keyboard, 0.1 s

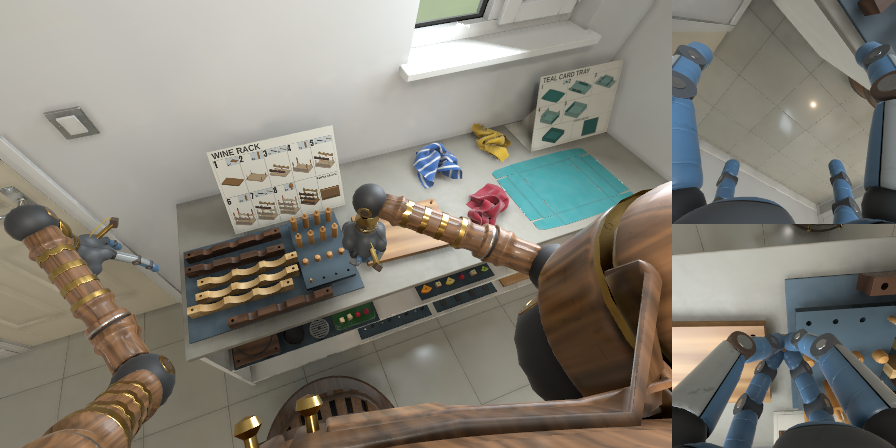R 78 848 443, -1 100 0, -86 0 51, 1, tips 0 -10 179, 10 0 179, -1 10 179, -10 0 179. L -640 816 357, 0 100 0, 95 0 30, 195, tips 0 110 179, 110 0 179, 0 -110 179, -110 0 179. Base. Head -18 56. Camera 941, 0 83 55, 100 0 0

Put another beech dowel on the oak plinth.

R> d23 w8 x1
